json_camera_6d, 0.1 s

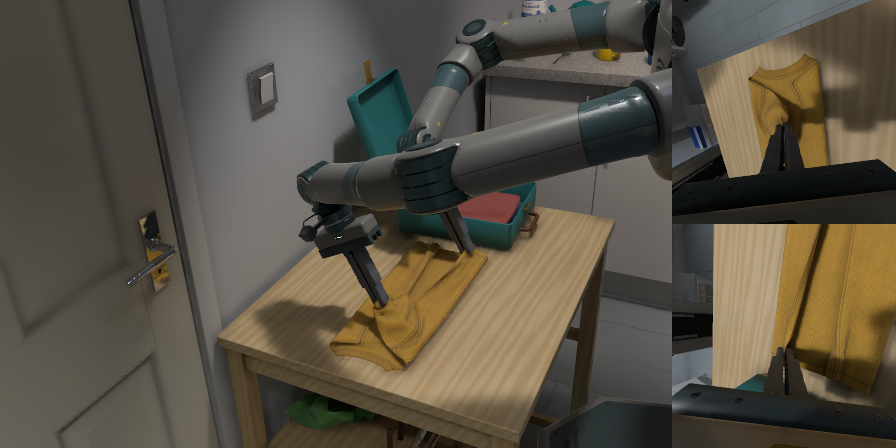R 295 54 1602, 46 87 20, -74 24 63, 4. L 87 146 1403, 46 86 21, -74 24 63, 3. Base. Camera 858, -7 -88 -47
{"right": {"position": [0.295, 0.054, 1.602], "rotation": [-0.495, 0.438, -0.750, -0.739, 0.241, 0.629], "gripper": 0.004}, "left": {"position": [0.087, 0.146, 1.403], "rotation": [-0.493, 0.441, -0.750, -0.739, 0.241, 0.629], "gripper": 0.003}, "base": [0.000, 0.000, 0.000]}

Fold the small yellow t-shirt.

{"right": {"position": [0.293, 0.059, 1.606], "rotation": [-0.495, 0.440, -0.749, -0.721, 0.272, 0.637], "gripper": 0.004}, "left": {"position": [0.081, 0.163, 1.416], "rotation": [-0.493, 0.441, -0.750, -0.726, 0.266, 0.634], "gripper": 0.004}, "base": [0.000, 0.000, 0.000]}
